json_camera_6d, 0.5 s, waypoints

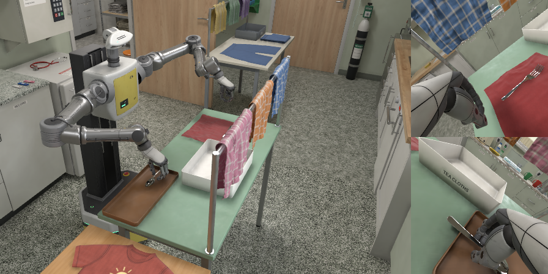R -224 171 1654, -12 83 54, 93 29 -24, 20, tips 16 33 134, 24 69 135, 7 69 135, -11 69 132. L 122 -212 2103, -4 86 52, -92 -23 32, 0, tips 19 -44 122, 19 -57 124, 7 -47 73, -11 -44 65. Base. Camera 1847, 4 -86 -51
{"right": {"position": [-0.224, 0.171, 1.654], "rotation": [0.353, -0.471, 0.809, 0.927, 0.290, -0.237], "gripper": 0.020, "thumb": [0.016, 0.033, 0.134], "index": [0.024, 0.069, 0.135], "middle": [0.007, 0.069, 0.135], "ring": [-0.011, 0.069, 0.132]}, "left": {"position": [0.122, -0.212, 2.103], "rotation": [-0.398, 0.461, -0.793, -0.917, -0.234, 0.323], "gripper": 0.000, "thumb": [0.019, -0.044, 0.122], "index": [0.019, -0.057, 0.124], "middle": [0.007, -0.047, 0.073], "ring": [-0.011, -0.044, 0.065]}, "base": [0.000, 0.000, 0.000]}

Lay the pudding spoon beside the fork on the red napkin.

{"right": {"position": [-0.211, 0.156, 1.659], "rotation": [0.408, -0.436, 0.802, 0.669, 0.741, 0.062], "gripper": 0.018, "thumb": [0.016, 0.033, 0.135], "index": [0.024, 0.067, 0.135], "middle": [0.007, 0.068, 0.135], "ring": [-0.011, 0.068, 0.132]}, "left": {"position": [0.122, -0.212, 2.103], "rotation": [-0.398, 0.460, -0.794, -0.917, -0.235, 0.323], "gripper": 0.000, "thumb": [0.019, -0.046, 0.121], "index": [0.020, -0.055, 0.123], "middle": [0.007, -0.047, 0.073], "ring": [-0.011, -0.044, 0.065]}, "base": [0.000, 0.000, 0.000]}
